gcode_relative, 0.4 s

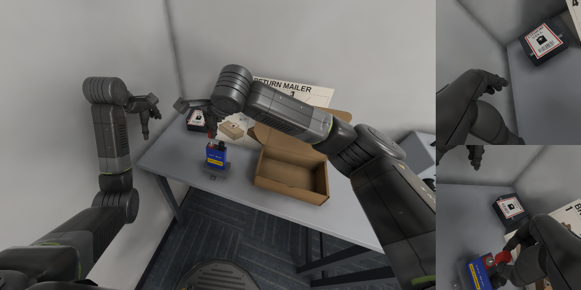R 469 77 206, 0 0 -100, 90 44 0, 7, tips 15 30 124, 16 59 126, 7 45 62, -10 43 55, -22 42 51. L 520 307 165, 0 0 -100, -100 0 0, 96, tips 15 12 123, 21 -106 124, 4 -106 125, -13 -107 122, -28 -104 102. Base. Camera 81 10 563, 68 8 -73, 11 -99 0

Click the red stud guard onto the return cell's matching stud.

T1 G91 G1 X3.6 Y1.9 Z-27.5 A0.0 B0.0 C0.0 S0.0
